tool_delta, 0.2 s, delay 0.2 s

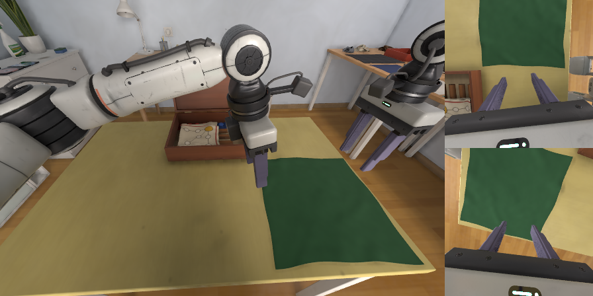R 352 310 314, 0 100 1, -18 -1 98, 64. L 81 310 266, 20 98 3, 17 0 -99, 64. Base. Head 0 42. Camera 432, 0 67 74, 100 0 0

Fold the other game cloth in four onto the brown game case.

R501501500500500500500 L500500500500500500500 B500500424
